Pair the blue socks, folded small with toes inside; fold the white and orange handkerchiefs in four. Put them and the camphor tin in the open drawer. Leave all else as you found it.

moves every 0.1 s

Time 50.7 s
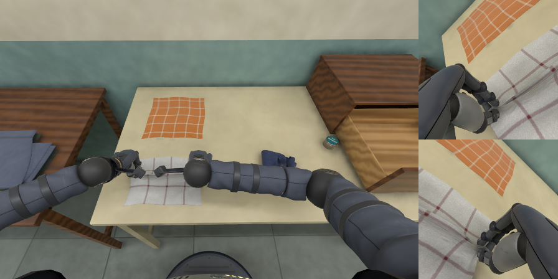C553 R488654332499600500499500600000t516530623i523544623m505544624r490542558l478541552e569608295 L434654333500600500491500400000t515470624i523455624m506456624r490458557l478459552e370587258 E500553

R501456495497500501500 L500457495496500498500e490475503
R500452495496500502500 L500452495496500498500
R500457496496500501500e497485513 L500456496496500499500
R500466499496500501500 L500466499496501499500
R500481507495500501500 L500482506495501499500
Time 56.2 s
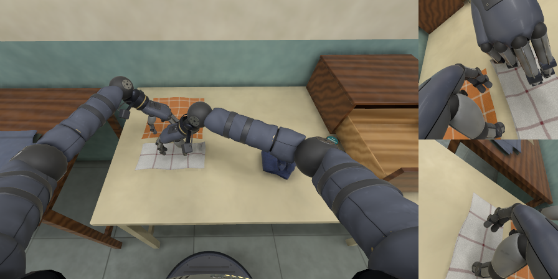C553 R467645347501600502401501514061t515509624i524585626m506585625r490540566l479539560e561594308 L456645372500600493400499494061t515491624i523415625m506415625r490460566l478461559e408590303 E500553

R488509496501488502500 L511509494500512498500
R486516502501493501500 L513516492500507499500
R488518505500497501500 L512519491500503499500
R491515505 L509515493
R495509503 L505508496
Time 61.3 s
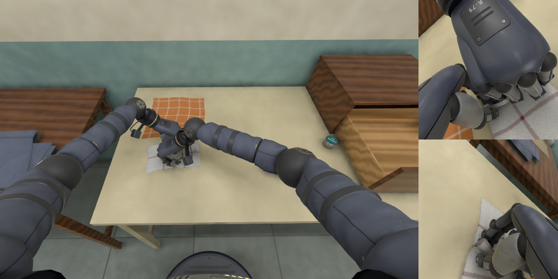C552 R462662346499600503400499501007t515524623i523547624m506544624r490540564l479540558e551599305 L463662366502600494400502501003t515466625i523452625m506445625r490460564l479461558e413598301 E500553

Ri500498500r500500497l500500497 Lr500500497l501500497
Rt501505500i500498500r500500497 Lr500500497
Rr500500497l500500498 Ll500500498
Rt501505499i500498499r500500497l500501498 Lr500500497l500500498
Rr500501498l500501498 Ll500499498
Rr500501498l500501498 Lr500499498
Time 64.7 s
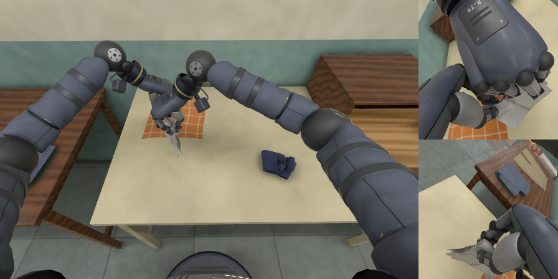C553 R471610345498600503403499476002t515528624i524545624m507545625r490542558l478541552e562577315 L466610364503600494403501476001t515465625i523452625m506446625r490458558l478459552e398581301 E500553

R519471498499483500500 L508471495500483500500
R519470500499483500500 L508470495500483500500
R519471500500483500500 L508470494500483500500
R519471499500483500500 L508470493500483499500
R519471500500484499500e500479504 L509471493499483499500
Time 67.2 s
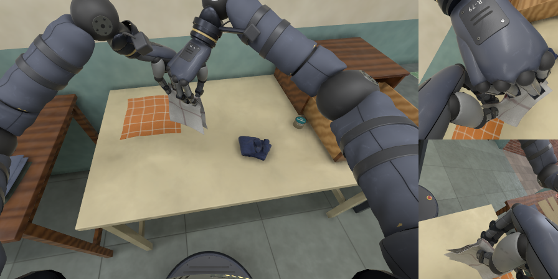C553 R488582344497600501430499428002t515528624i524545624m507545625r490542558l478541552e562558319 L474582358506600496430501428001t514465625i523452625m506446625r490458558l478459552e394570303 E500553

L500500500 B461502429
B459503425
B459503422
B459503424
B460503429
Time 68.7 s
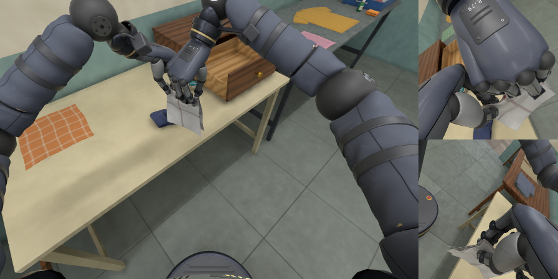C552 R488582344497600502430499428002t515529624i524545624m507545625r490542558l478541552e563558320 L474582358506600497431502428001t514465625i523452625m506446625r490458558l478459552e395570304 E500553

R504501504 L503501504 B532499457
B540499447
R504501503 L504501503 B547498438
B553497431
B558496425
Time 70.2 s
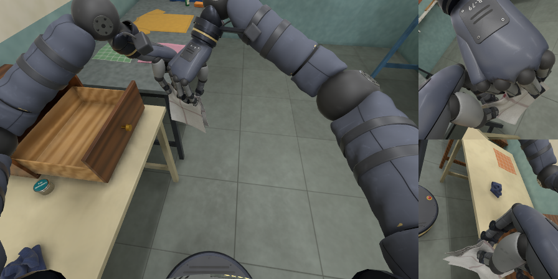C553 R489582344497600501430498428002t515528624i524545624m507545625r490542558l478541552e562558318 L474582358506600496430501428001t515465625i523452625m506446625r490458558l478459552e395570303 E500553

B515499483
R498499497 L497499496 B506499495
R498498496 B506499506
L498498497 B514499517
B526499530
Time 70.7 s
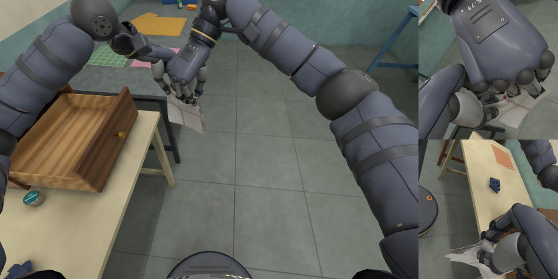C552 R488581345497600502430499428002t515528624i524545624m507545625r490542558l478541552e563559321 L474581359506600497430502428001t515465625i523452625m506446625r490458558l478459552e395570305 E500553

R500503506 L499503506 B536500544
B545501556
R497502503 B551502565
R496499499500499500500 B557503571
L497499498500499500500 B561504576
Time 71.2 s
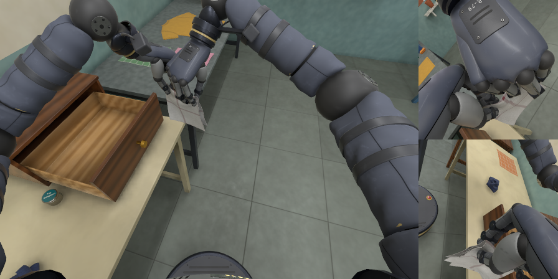C552 R488582344497600501431499428002t515528624i524545624m507545625r490542558l478541552e562558319 L474582358506600496430501428001t515465625i523452625m506446625r490458558l478459552e394570303 E500553

R499500500 B563505578
B563505578
B562505574
B559505569
B554504563
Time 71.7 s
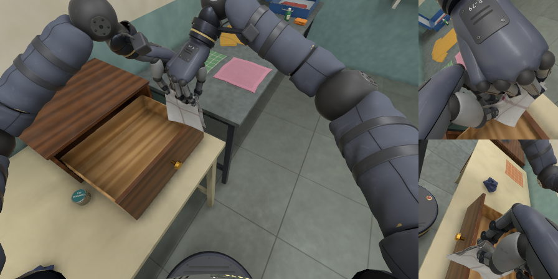C553 R488582344497600501431498428002t515528624i524545624m507545625r490542558l478541552e562558318 L473582358506600496431501427001t515465625i523452625m506446625r490458558l478459552e394570302 E500553

L500499498 B547504555
B539503545
B530503533
R502498498 L502498497 B521502520
B510502509
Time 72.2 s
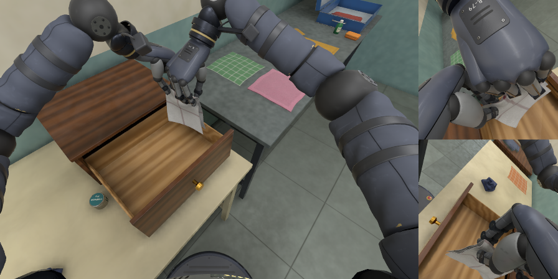C553 R488582344497600501431499428002t515528624i524545624m507545625r490542558l478541552e563558318 L474582358506600496431501428001t515465625i524452625m506446625r490458558l478459552e395570302 E500553

R503498497500501500500 L503498498
hold
L501498497501501500500
L499500500500501500500
hold
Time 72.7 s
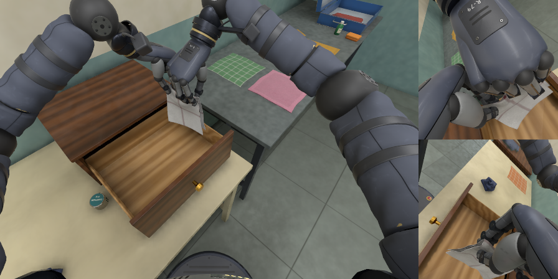C552 R488582344497600501430499428002t515528624i524545624m507545625r490542558l478541552e562558319 L474582358506600496431502428001t515465625i524452625m506446625r490458558l478459552e394570304 E500553

hold
hold
hold
hold
B500500500
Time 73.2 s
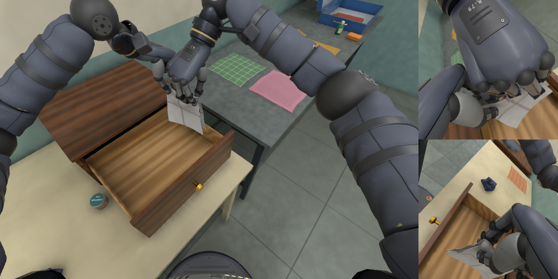C552 R488582344497600501430499428002t515528624i524545624m507545625r490542558l478541552e562558319 L474582358506600496431501428001t515465625i524452625m506446625r490458558l478459552e395570304 E500553

hold
hold
hold
hold
hold
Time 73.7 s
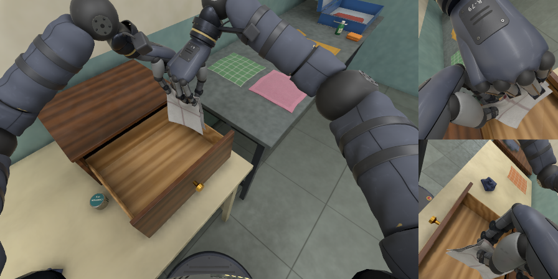C553 R488582344497600501430499428002t515528624i524545624m507545625r490542558l478541552e562558319 L474582358506600496430501428001t515465625i524452625m506446625r490458558l478459552e395570304 E500553

hold
hold
hold
hold
R500501500 L500501500
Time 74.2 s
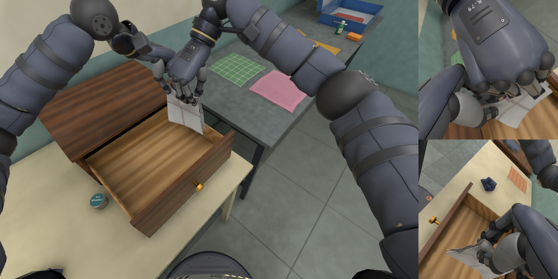C553 R488582344497600501430499428002t515528624i524545624m507545625r490542558l478541552e562558319 L474582358506600496430501428001t515465625i524451625m506446625r490458558l478459552e395570303 E500553

R500506501 L500506501
R500513503501500499500 L499513502501500499500
R501527504502500498500 L500527504502500498500
R501540504503499497500 L501539504503500497500
R502547503504499497500 L502547504504500497500
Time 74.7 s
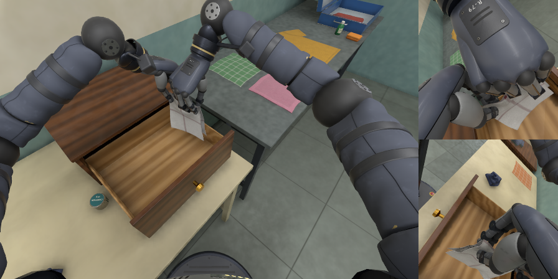C553 R489593346500600504431502428002t515528624i524545624m507545625r490542558l478541552e562564318 L474593360509600499431505428001t515465625i524451625m506446625r490458558l478459552e393576300 E500553

R504549503504500496500e505519496 L503549504504500496500
R509546506505500495500e506515496 L508547506505500495500
R513541509506500495500e506512497 L513542509506500495500
R518536512507500494500 L518537512507500494500
R520533513507500494500 L520533513507500493500
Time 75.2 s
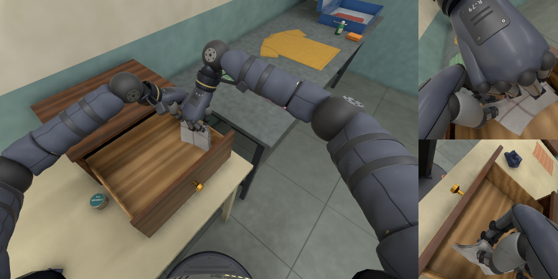C553 R495617350509599513432516429002t515528624i524545624m507545625r490542558l478541552e565572316 L480617364518598508432518429001t515465625i524451625m506446625r490458558l478459552e395590294 E500553

R515533508507500494500 L514533508507500494500
R505535500506500495500 L505535500506500495500
R493536490504500496500 L493536490504500496500
R483535482 L483536482503499497500
R479533477501500499500e491515496 L479533478
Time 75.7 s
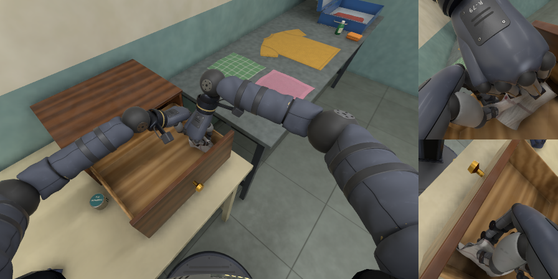C553 R495636349517596522434528430002t515528624i524545624m507545625r490542558l478541552e564580314 L481636363526595517434530431001t515465625i524451625m506446625r490458558l478459552e393600284 E500553

R479530476 L478530477
R479528477 L479528477
R480527478 L480527478
R482523481 L482523481
R486517485 L485519485
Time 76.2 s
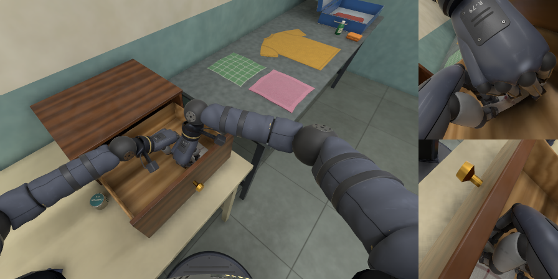C553 R484651337518596522434528430002t515528624i524545624m507545625r490542558l478541552e558587311 L470651351526595517434531431001t515465625i524451625m506446625r490458558l478459552e384601272 E500553

R491511490 L491512490
R496506494 L495506495
R499503498t500502499i500504501m500505500r500500501l500500501 L499503498t501495498i500498500m500498500r500500502l501500501
R500502499t500498500i502515503m500516501r500499504l501499504 L500502499t500504499i500493500m501490500r500500504l501502503
R500501500t500495500i501519502m500521501l501497504 Lt500511499i500485500m501485500r501503505l501502506
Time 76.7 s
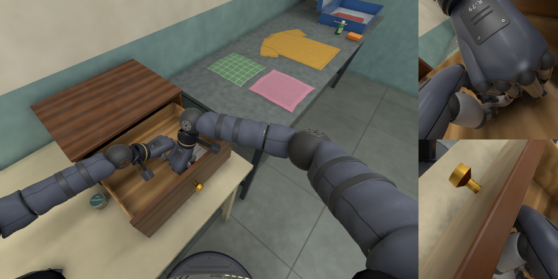C553 R481655334518596522434528431006t515529623i524550625m507551625r490541559l478540554e556590310 L467655348526595517434531431003t515465624i524449626m506443625r490458559l479459554e383601269 E500553

Rt500495501i501516501m500518500r500497504l500499505 Lt500513500i501481500m500487500r500501506
Ri499513500m500511500r500498503l500500504 Lt500509501i500484500r500501505
R500499500r500499503 Lt500503500r500500502l500500502
Lr500500501
hold
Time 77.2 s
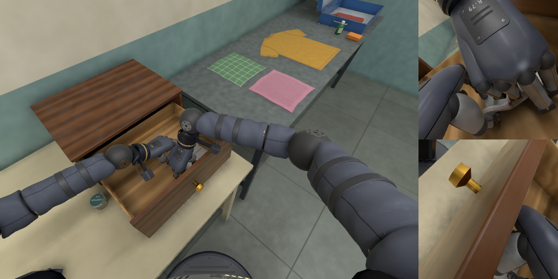C553 R481655334518596522434528431031t515524624i524570626m507569625r490539565l479539560e556590310 L467655348526595517434531431031t515476624i523430625m506430625r490460566l479461559e383601269 E500553

Ri500499500r500501501
R500499500t500493500i500507500m500507500 L500499500t500507500i500493500m500493500
R499498499 L499498499
R498496498 L498496498
R497494496 L497494496
R496489496 L496489496
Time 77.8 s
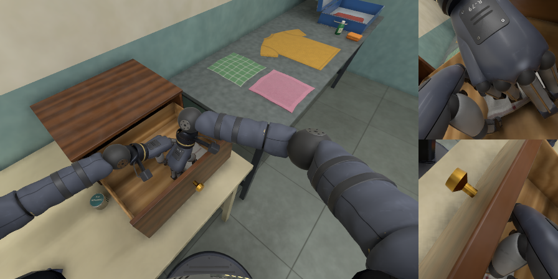C553 R480653333518596522434528431044t515517624i524577626m507576625r490540566l479539560e556589310 L466653347526595517434531431044t515483624i523423625m506423625r490460566l479461559e381600268 E500553

R496484495500500501500 L496484496499500501500
R496477495499500502500 L496476495498500502500
R498470496497500502500 L495470495497500502500e489482503
R500462499496500503500 L494462497496500503500
R504456501495500504500e509482507 L492455500496500504500
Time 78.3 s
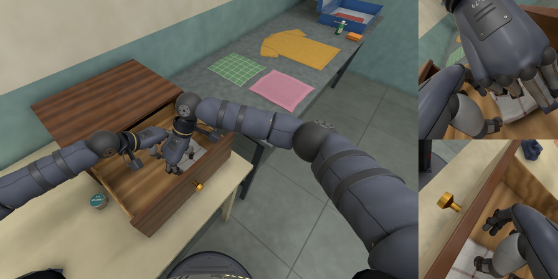C553 R479637331513597518433522429045t515517624i524577626m507576625r490540566l479539560e558585312 L463637345522597513433525430044t515483624i523423625m506423625r490460566l479461559e377592269 E500553

R506450504495500505500 L491450501495501505500
R508447506494500505500 L491448502494501505500
R509450506494501505500 L491449503494500505500
R510454508495503505500 L491453504494499505500t500501500m500499500
R510465510496507504500t500494500i500506500m500507500 L494465506496499504500t500506500i500494500m500494500
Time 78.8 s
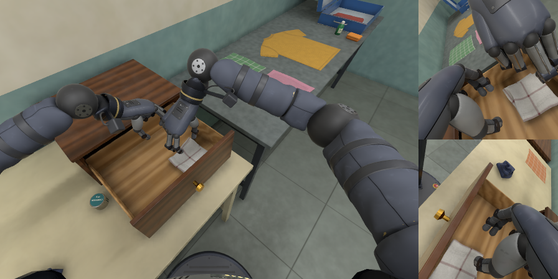C553 R483610335504600509429509430045t515517624i524577626m507577625r490540566l479539560e564575315 L457610346513599503432511428045t515483624i523423625m506423625r490460566l479461559e374580276 E500553

R509479511497511502500 L498479509498498503500
R509490512498515501500e514494500 L501490512498497502500
R509495514499517500500 L503495513499496501500
R509498514499518500500t500499500 L503497513500496501500
R509498514500518501500 L503498513500496501500
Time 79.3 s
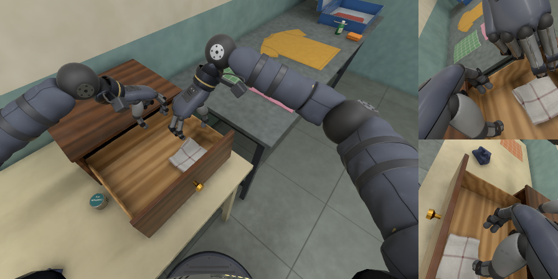C553 R488606341504600504411506454057t515511624i524583626m507583625r490540566l479539560e571572315 L458606353510599502436508424056t515489624i523417625m506417625r490460566l479461559e378579283 E500553

R509498514500518501500 L503498513500496501500
R509498513500518500500 L503497513500496501500
R509498513500518500500 L503497513500496500500
R509498514500518501500 L502498513500496501500
R509498514500518501500 L502498513501496501500
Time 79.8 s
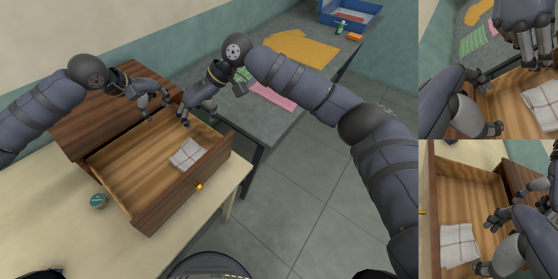C553 R493605349504600503401504487057t515511624i524583626m507583625r490540566l479539560e579573313 L459604360508600502442507419056t515489624i523417625m506417625r490460566l479461559e383580288 E500553

R509498514500518501500 L503498513500496501500
R509497514500518501500 L503498512500496501500
R509498514500518500500e510494498 L503498512500496501500
R509498514500518500500 L502497513500496500500
R509497513500518501500 L502497513500496500500
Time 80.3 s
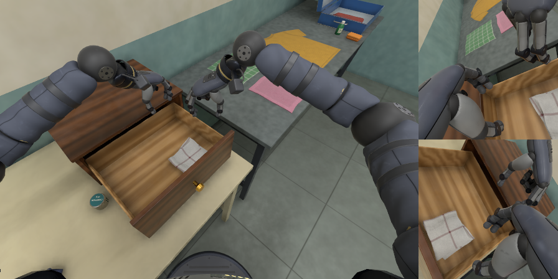C553 R498604356504600501402504521057t515511624i524583626m507583625r490540566l479539560e585571311 L461604367507600502448506415056t515489624i523417625m506417625r490460566l479461559e387580293 E500553

R509498513500518501500 L503498513500496501500
R509498514500518500500 L503498513500496501500
R509498514500518500500 L503497513500496501500
R509497513500518501500 L502498513500496501500
R509497513500518501500 L502498513500496501500
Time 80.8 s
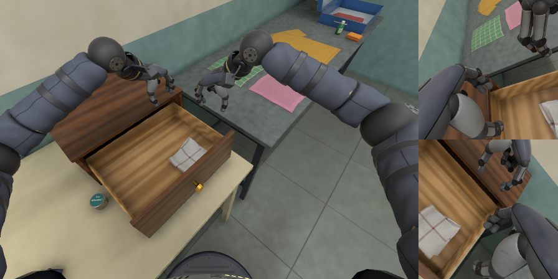C553 R503602364502600499415502553057t515511624i524583626m507583625r490540566l479539560e588570310 L462602374505600502455505411056t515489624i523417625m506417625r490460566l479461559e392579298 E500553

R509498514501518500500 L502498512500496501500
R509498514501517500500 L503497512500496501500
R509497513500517501500 L503497513500497501500
R509497513500518501500 L503497514500496500500
R509498513501518500500 L503498513500496500500
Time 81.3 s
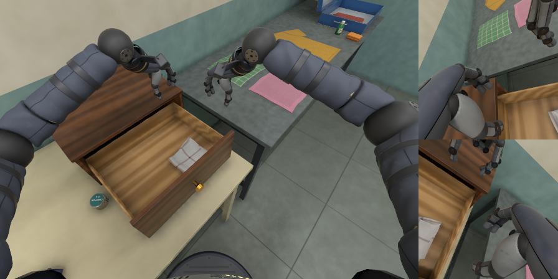C553 R508601371501600499437501578057t515511624i524583626m507583625r490540566l479539560e589569310 L464601381504600502461504408056t515489624i523417625m506417625r490460566l479461559e398578303 E500553

R509498513501518500500e499494502 L503498512500496501500
R509498513500518500500 L502497513500496501500
R509498514500518500500 L502497513500496501500
R508498514501518500500 L502498513500496501500
R509498514501518500500 L503498513500496501500
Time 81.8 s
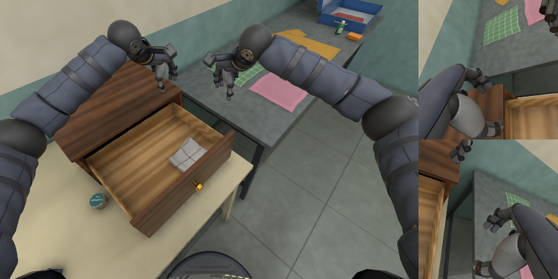C553 R513600379501600500467500594057t515511624i524583626m507583625r490540566l479539560e587567311 L465600389502600502468503405056t515489624i523417625m506417625r490460566l479461559e404576307 E500553

R509497513501518501500 L503498513500496500500
R509497513501518501500 L503497512500497500500
R509498513500518500500 L502497512500496501500e510493507
R509498513500517500500 L503498513500496501500e510491507
R508498513501517500500 L502498513500496501500e511493507
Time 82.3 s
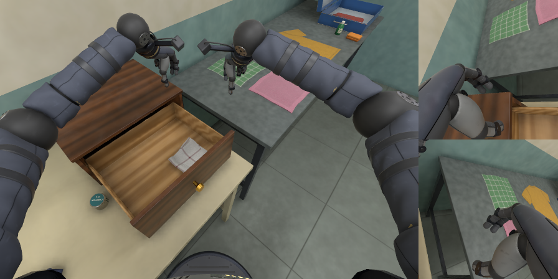C553 R518599386499600501500499600057t515511624i524583626m507583625r490540566l479539560e583566313 L467599396501600502475502403056t515489624i523417625m506417625r490460566l479461559e410573311 E500553

R506498510501514500500 L502498510
R504499506500509500500 L501499506500498500500
R502499503500505499500 L501499503
R501499501
L500499500
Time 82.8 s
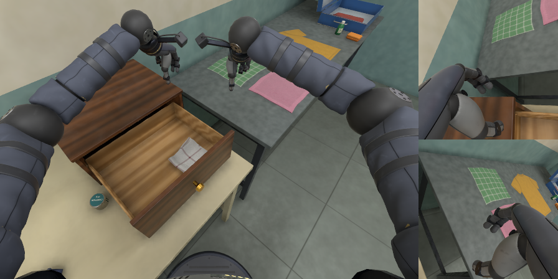C553 R520598389500600501513499599057t515511624i524583626m507583625r490540566l479539560e580565314 L467598398501600501477502403056t515489624i523417625m506417625r490460566l479461559e413571313 E500553

hold
hold
B497500497
B490500490
B480500480
R502498497 B471501470
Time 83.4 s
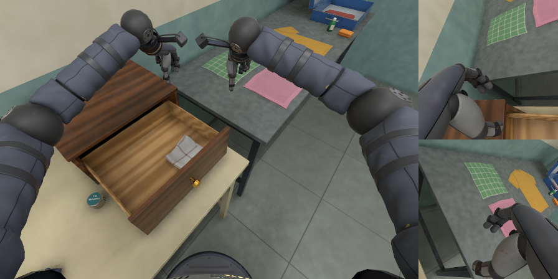C553 R520599388501600501513499599057t515511624i524583626m507583625r490540566l479539560e579565315 L467599398501600501477501403056t515489624i523417625m506417625r490460566l479461559e412571312 E500553

R503497495 L503496495 B462501460
L503497497 B453502453
R501499498 B446503446
L500499498 B441503440
B437504437
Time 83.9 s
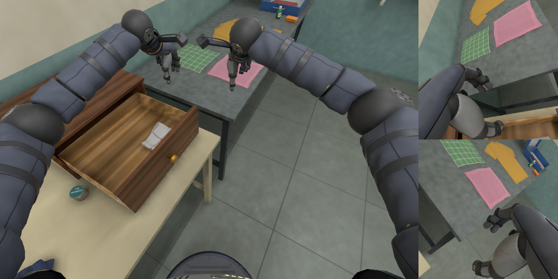C553 R520599389500600501513499599057t515511624i524583626m507583625r490540566l479539560e578565319 L467599398500600501477501403056t515489624i523417625m506417625r490460566l479461559e411571314 E500553

R500499498 L500499498 B433504433
B432504431
B432504432
B434504432
B436504436
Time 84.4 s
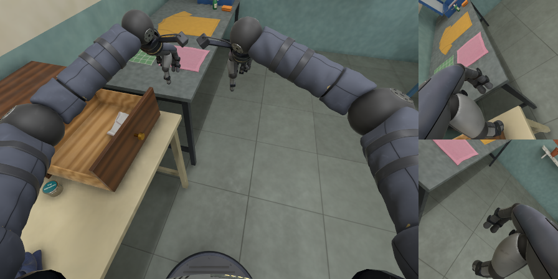C552 R520598389500600501513499599057t515511624i524583626m507583625r490540566l479539560e578565320 L468598398500600501477501403056t515489624i523417625m506417625r490460566l479461559e410571315 E500553

B441504440
B447503447
R498500501 B454502454
R497501502500500500500 L498501502 B462502463
L497501502 B471501470
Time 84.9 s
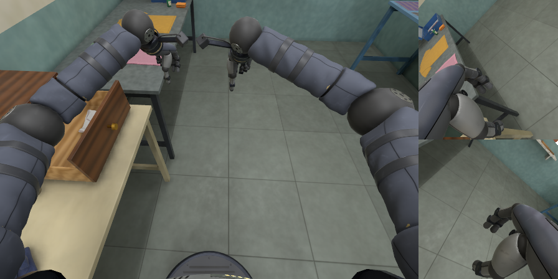C552 R520598389500600502513498599057t515511624i524583626m507583625r490540566l479539560e579565318 L468598398500600502477502403056t515489624i523417625m506417625r490460566l479461559e412571314 E500553

B480501481
L498502502 B490501490
R498501502 L497502502 B494501500
B489501510
B479500523
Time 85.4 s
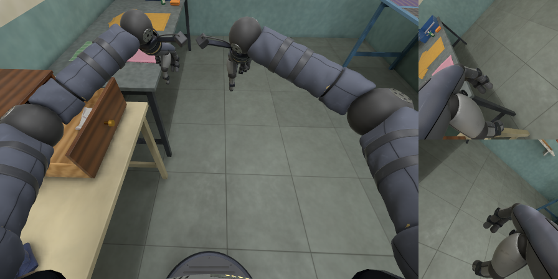C553 R520599388500600501513499599057t515511624i524583626m507583625r490540566l479539560e581565313 L467599398500600501477501403056t515489624i523417625m506417625r490460566l479461559e413571313 E500553

R499497496 B467500537
R497495493 L498495493 B457499550
B449498560
R498496493 L497496493 B443496568
R499498497 B437496573
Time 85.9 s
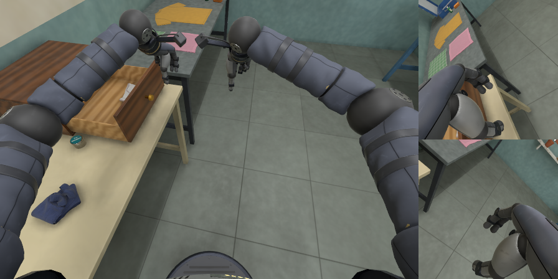C552 R520598389500600502513498599057t515511624i524583626m507583625r490540566l479539560e583565316 L466598398501600502477502403056t515489624i523417625m506417625r490460566l479461559e415571319 E500553

R500501501 B434495574
B433495575
L501500500 B434495574
L500499498 B437495570
B441495565
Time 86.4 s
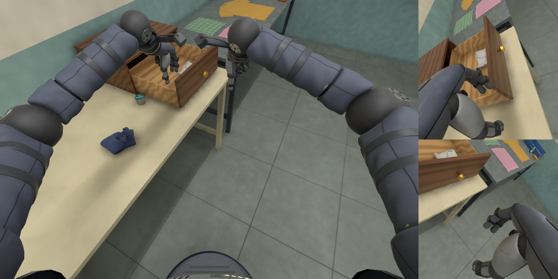C552 R519598389500600501513499599057t515511624i524583626m507583625r490540566l479539560e582565316 L466598398501600502477502403056t515489624i523417625m506417625r490460566l479461559e415571319 E500553

B447496556
R503501502 L503501502 B455497545
B465498535
B476498525
R502502502 L502502503 B487498513
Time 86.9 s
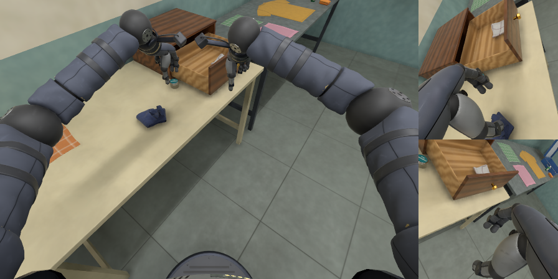C552 R520598389500600502513498599057t515511624i524583626m507583625r490540566l479539560e580565316 L467598398501600502477502403056t515489624i523417625m506417625r490460566l479461559e413572315 E500553

R502502503 L502502503 B496499505
B504499507
R502502502 B510499517
B514499529
R496500500 L496501501 B518499540
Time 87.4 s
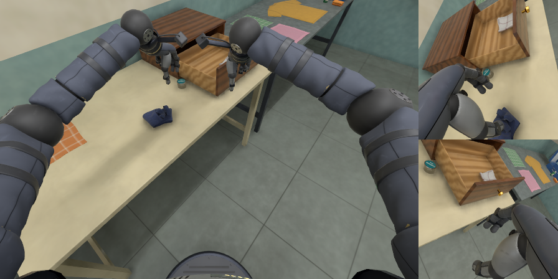C553 R520598389500600501513499599057t515511624i524583626m507583625r490540566l479539560e580565312 L467598398500600501477501403056t515489624i523417625m506417625r490460566l479461559e413571313 E500553

B523500549
R498500501 B527500557
R499501502 L499501501 B531501564
B534501572
B537502578
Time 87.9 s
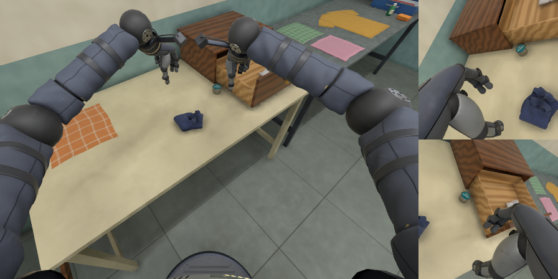C553 R519598389500600501513499599057t515511624i524583626m507583625r490540566l479539560e581565310 L466598398500600501477501403056t515489624i523417625m506417625r490460566l479461559e414571313 E500553

B539503582
L497500500 B541503586
R498500500 B542504586
B542504587
R499499499500499500500 B542504586
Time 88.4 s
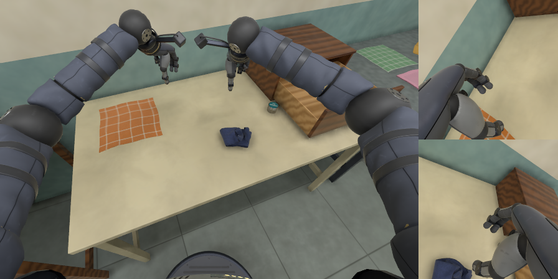C553 R519599389500600501513499599057t515511624i524583626m507583625r490540566l479539560e582565309 L466598398500600501477501403056t515489624i523417625m506417625r490460566l479461559e415571313 E500553

B542504583
B541504581
B540504577
R500500499 B537504571
L501499499 B534503564
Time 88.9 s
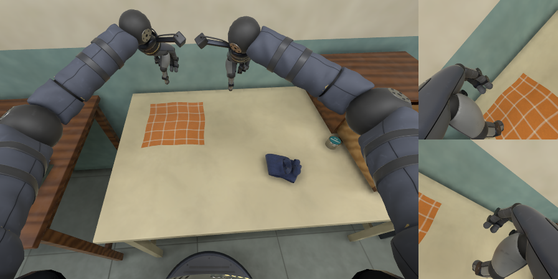C553 R519599389500600501512499599057t515511624i524583626m507583625r490540566l479539560e582565310 L466599398501600501477501403056t515489624i523417625m506417625r490460566l479461559e415571312 E500553

B530503556
B527502549
R502499499 B523502541
L501499499 B518502532
B513502524
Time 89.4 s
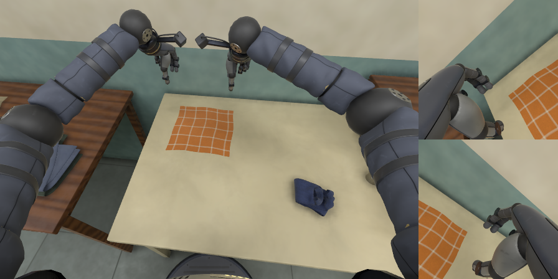C553 R520599389500600501512499599057t515511624i524583626m507583625r490540566l479539560e581565312 L467599398501600501477501403056t515489624i523417625m506417625r490460566l479461559e413571312 E500553

R501499498 L502499498 B508501515
R503498497500501500500 L503498498 B504501507
hold
R501499499 L501499499
hold
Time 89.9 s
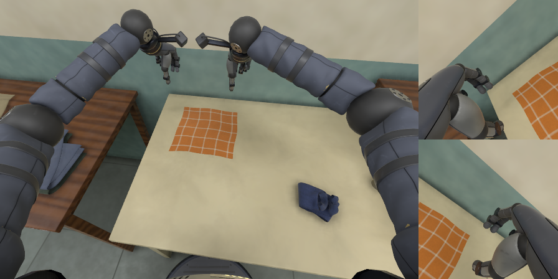C553 R520598389500600501513499599057t515511624i524583626m507583625r490540566l479539560e579565314 L467598398500600501477502403056t515489624i523417625m506417625r490460566l479461559e412571313 E500553

hold
hold
hold
hold
R501506499 L501506500 B500500500
